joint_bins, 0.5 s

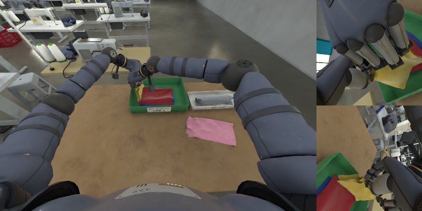R joints 91 8 -100 72 93 -35 -38, 620 127 186, 45 4 -89, -6 100 2, 0, tips 16 44 122, 22 58 125, 5 58 125, -13 54 122, -27 56 109. L joints 69 27 -58 61 87 -60 -73, 721 134 186, 45 1 -89, -7 100 -2, 0, tips 16 -44 122, 21 -58 125, 4 -58 124, -13 -54 122, -27 -56 109. Torso joints 716. Base. Head 0 52. Camera 126 0 620, 61 0 -79, 0 -100 0

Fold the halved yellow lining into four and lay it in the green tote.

125 129 122 128 126 136 128 0 128 128 128 128 128 128 128 128 128 128 128 128 128 128 128 126 127 120 125 132 137 125 0 128 128 128 128 128 128 128 128 128 128 128 128 128 128 128 128 128 128 128 128 128
